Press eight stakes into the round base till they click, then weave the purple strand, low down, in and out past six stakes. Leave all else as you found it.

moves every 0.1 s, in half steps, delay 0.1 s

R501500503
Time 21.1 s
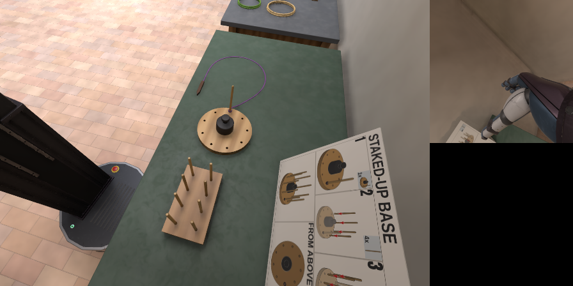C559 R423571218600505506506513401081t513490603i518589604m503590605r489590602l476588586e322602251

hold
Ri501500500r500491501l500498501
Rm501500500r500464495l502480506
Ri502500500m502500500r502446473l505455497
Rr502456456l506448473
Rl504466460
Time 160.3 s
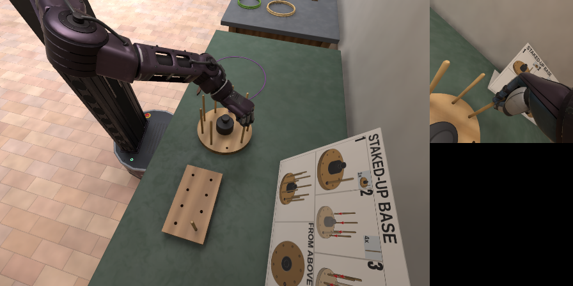C559 R524622342516598486590480462000t512534604i520541605m505543605r491534551l482534546e441552331

Ri499497499
Rt501500500i500502501m501501500r500500501l500500501
Rt501494500i501509501m501508500r500500502l501499502
Rt501490500i501514501m500512500l501499503
Rt500490500i500514500m500510499r500500502
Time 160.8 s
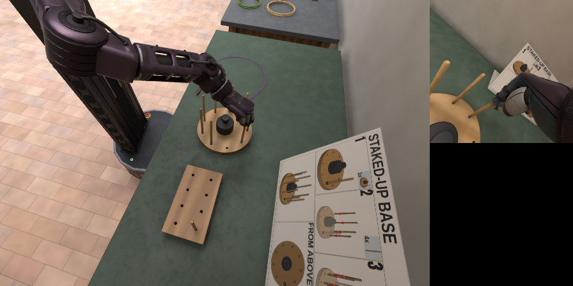C559 R524622342516598486590480462001t513532604i520543605m505548606r491534553l482533548e441552331

Ri500515500m500508499r500500502
Ri500514500m500506500l500500501
R502496496i500513501
R501494498i499512502
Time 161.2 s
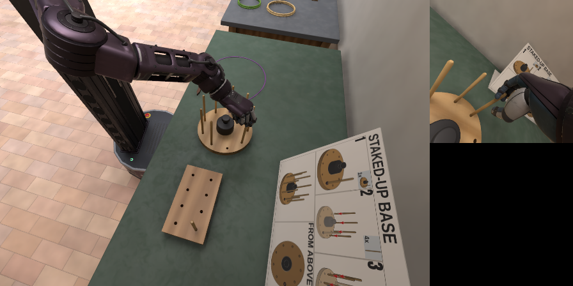C559 R523622343516598486590480462017t512524604i520551603m505556604r491534555l482533549e441552331

R503482499i499511502
R503466499
R500436500i499507501m501499500
R495418496500502500500i499502501m501498500
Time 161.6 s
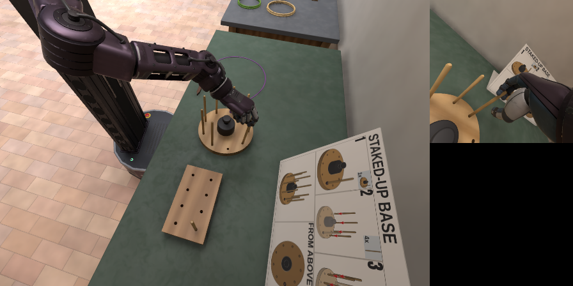C559 R523618342516598486590480462025t512523604i520563605m504559605r491534555l482533550e439549330

R480426471501508498500i499498501m501497501
R464450438500514496500i499495500m501498500
R451478413498520495500i499493500
R448494405498522495500i499492499m501500500e440488478
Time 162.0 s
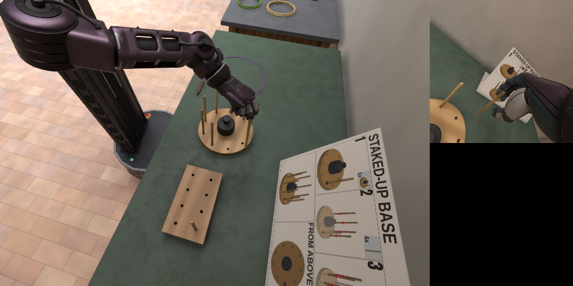C559 R519605333517597485587478456023t512523604i520563606m505555605r491534555l482533550e430544325

R446502401498522495500i499492499e443488481
R444504399498522495500i499492499
R444504399496524494500i499493499m501503502
R444504399497524492500i499493499
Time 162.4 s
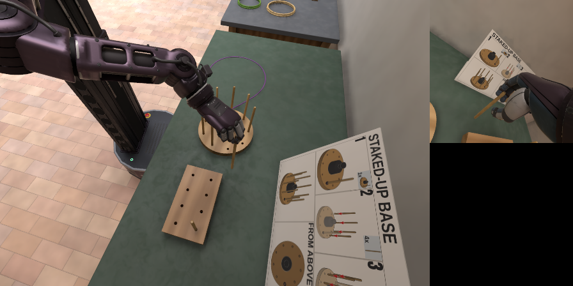C559 R508605312518597481578475443020t512523604i520558606m505553604r491534555l482533550e419542322

R446502399499524493500m501504501
R444502399498524495500i498495499
R446502399496524494500
R446504401496522494500i498497499m501503501
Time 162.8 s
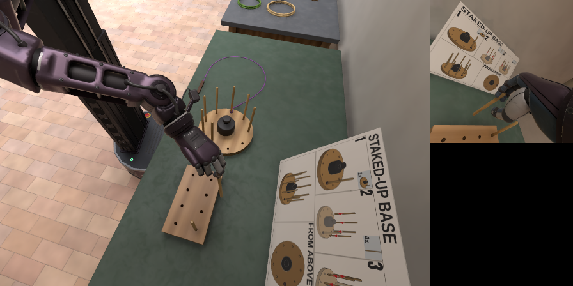C559 R497606291519596477566470431019t512523604i520553605m505556606r491534555l482533550e411542320

R448502405498522495500
R452502415498520495500i499499499m501501500
R465502436498516495500
R480500462499510497500i499501500m501498499
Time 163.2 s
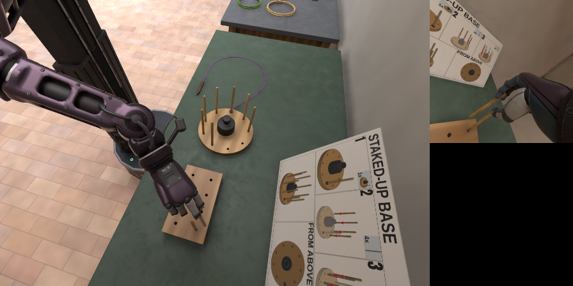C559 R488607274519595474555468423019t512523604i519551605m505559607r491534555l482533550e409542320

R492498483i499503501m501497499
R497498497i499504501m501496499
Ri500505501m501495498
Ri500506501m501494498
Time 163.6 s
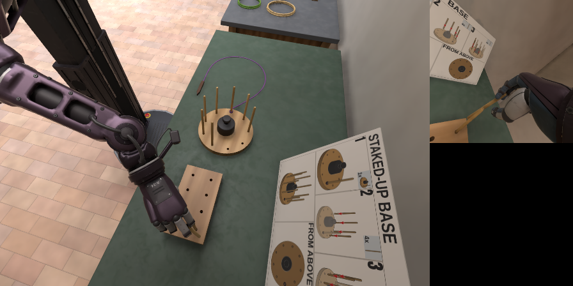C559 R485607268519594473552467421020t512523604i519551604m506560607r491534555l482533550e409542320

Ri500506501m501493497
Ri500507501m500493497
Rm500492497
Ri500506501
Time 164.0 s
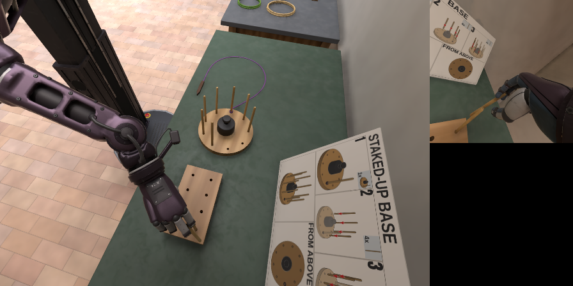C559 R485607268519594472552467421020t512523604i520554605m505558605r491534555l482533550e409542320

Ri499504501
Rm501497500
Ri499499500m501500501
Ri499497500m501502502
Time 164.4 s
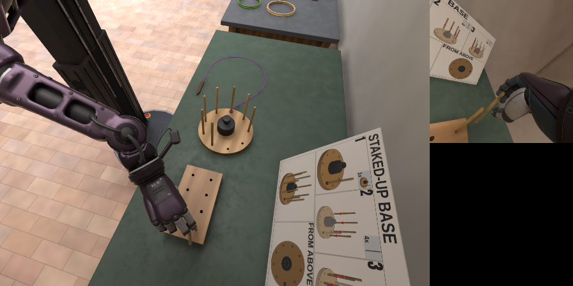C559 R485607268519594472552467421019t512523604i520560606m506549603r491534555l482533550e409542320

Ri500496500m500504502
Ri500495499m500505502
Ri499494499m500506502
Ri499494499m500506502
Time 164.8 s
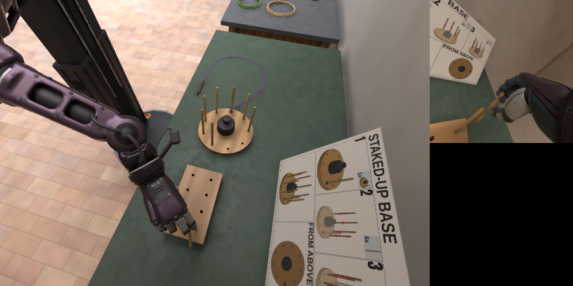C559 R485607268519594472552467421019t512523604i520559606m505550604r491534555l482533550e409542320

Ri499495499m500506502
Ri499495499
Ri500498499
Ri500501500m500499499
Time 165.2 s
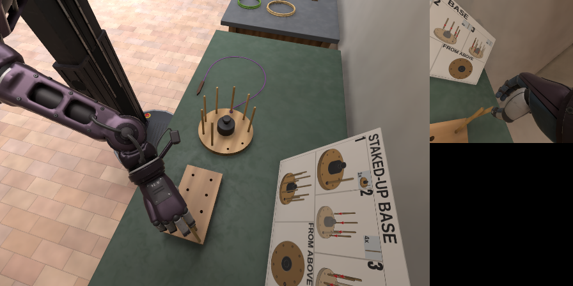C559 R485607268519594472552467421020t512523604i519554605m505557606r491534555l482533550e409542320

Rm500498499
hold
Ri501501501
hold
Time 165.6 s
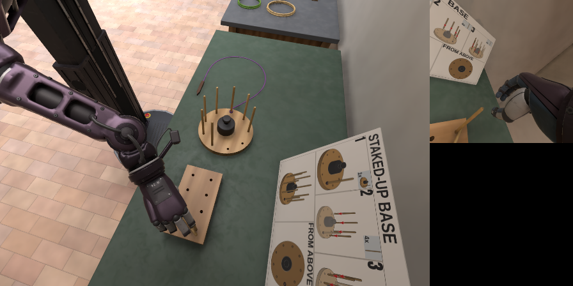C559 R485607268519594472552467421019t512523604i519554605m505556605r491534555l482533550e409542320

hold
hold
hold
hold
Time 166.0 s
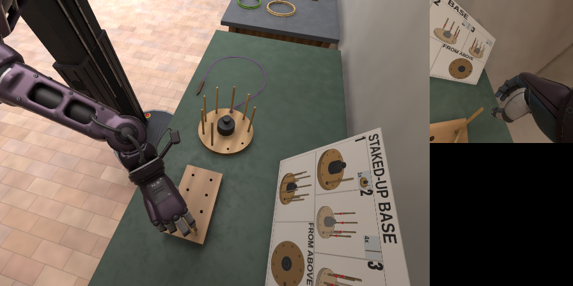C559 R485607268519594472552467421020t512523604i520555606m505556605r491534555l482533550e409542320

R502508505
R505518509
R509532510
R510542511
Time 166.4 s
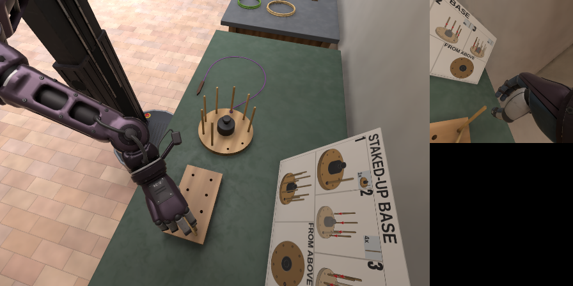C559 R486610269519594472552467421020t512523604i520555606m505556605r491534555l482533550e410543320

R507546510e531516505
R502540505
R501532503
R498526504
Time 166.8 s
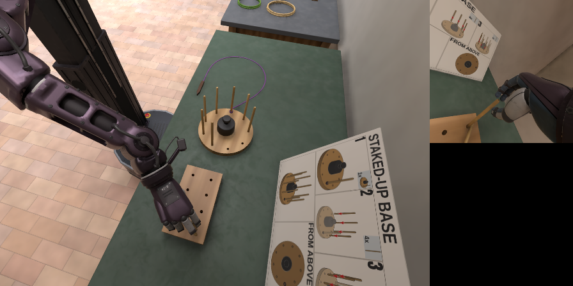C559 R487619270519594472552467421020t512523604i520555606m505556605r491534555l482533550e416547321

R499514502
R499504502
hold
Rt500504501i500493500m500495500
hold
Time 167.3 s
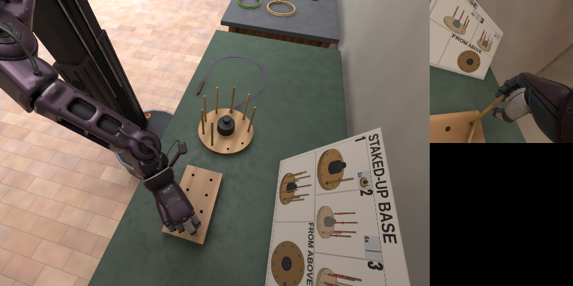C559 R487621270519594472552467421019t512523604i520555606m505555605r491534555l482533550e416548322

Rt500504500i500493499m500495500
Rt500506500i499492500m500495500
Rt500506500m500495500
Rt500505500i500494500m500495500
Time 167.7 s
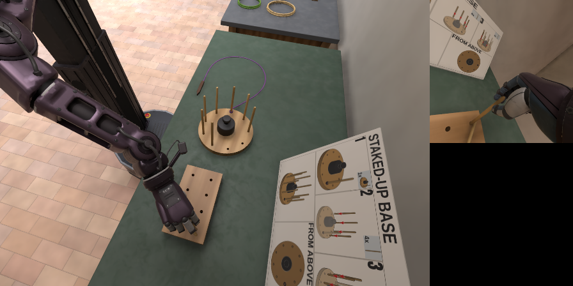C559 R487621270519594472552467421006t512529605i520546607m505549606r491534555l482533550e416548322

R499496502t500506500m500494500
R499486502t501505498i500496499m500498499
R501470503t501506498m500498498r500500499l500500499
R502446505r500500498l500500498
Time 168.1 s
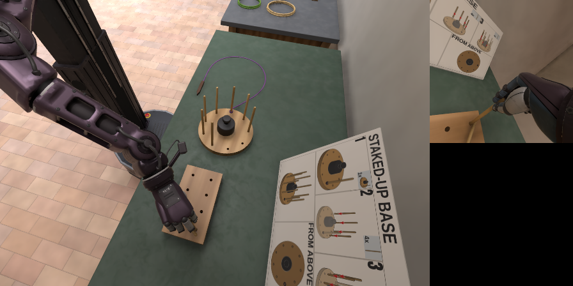C559 R487620270519594472552467421000t512531606i520542605m506546607r491534555l482533550e416547322

R505428513500498500500m499497498
R520440539500490500500r500500498l500501498
R536466571502482501500
R550486590501478503500
